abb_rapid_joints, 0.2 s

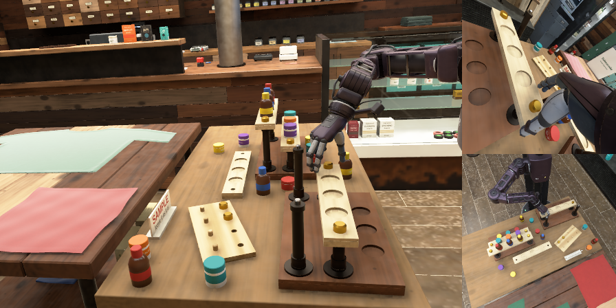R joints 84 49 -93 135 58 -59 44, 391 -38 121, -1 0 -100, 65 76 0, 79, tips 12 -7 104, 20 85 105, 5 85 105, -9 34 54, -18 33 49. Torso joints 630. Base. Camera 297 849 477, 34 -87 -34, -94 -34 -7
MoveAbsJ [84.0,49.2,-93.1,134.9,57.7,-58.6,43.6], vmax, fine, tool0;
g_MoveTo 79.4;
Set_thumb [12.4,-6.9,104.1];
Set_index [20.2,85.1,105.4];
Set_middle [5.5,85.3,105.3];
Set_ring [-8.6,33.6,54.1];
Set_little [-18.3,33.3,48.8];
Set_torso [629.6];
Set_base [0.0,0.0,0.0];

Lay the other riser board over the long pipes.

MoveAbsJ [82.6,49.1,-93.3,134.6,56.1,-58.3,43.8], vmax, fine, tool0;
g_MoveTo 79.2;
Set_thumb [12.7,-7.1,104.3];
Set_index [20.3,85.0,105.3];
Set_middle [5.6,85.5,105.3];
Set_ring [-8.7,33.8,55.5];
Set_little [-18.0,33.3,48.7];
Set_torso [652.8];
